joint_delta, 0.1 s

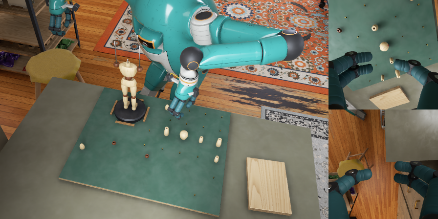R joints 139 81 -89 118 117 -90 34, 423 -198 256, 1 0 -100, 86 51 1, 35, tips 0 -27 129, 12 26 131, -12 25 131. L joints 108 118 -77 137 -74 82 -135, 335 362 163, 2 0 -100, -100 -3 -2, 34, tips 0 26 130, 12 -25 131, -12 -25 130. Torso joints 389. Base. Camera 940 777 990, -51 -42 -75, -68 73 5

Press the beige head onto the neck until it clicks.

R500500500500500500500499t500500500i500499500m500500500 L438504454504438422472499t500500500i500500500m500500500
